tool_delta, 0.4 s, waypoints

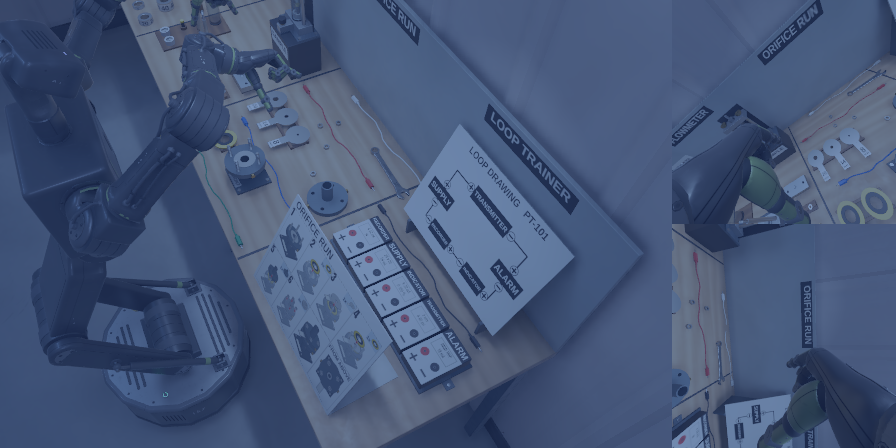R -130 901 1007, 64 70 -32, 54 -12 83, 72, tips 15 -12 123, 16 106 124, 6 44 75, -10 40 66, -21 39 60. L -332 903 1302, 0 100 0, -90 0 -44, 72, tips 15 12 123, 15 -106 124, 7 -44 75, -10 -40 67, -21 -39 59. Base. Camera 1294, 0 82 57, 100 1 0

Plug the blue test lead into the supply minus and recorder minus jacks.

R506410491542499531500t500500500i500500500m500500500r500500500l500500500 L500500500t500500500i500500500m500500500r500500500l500500500 B500500500
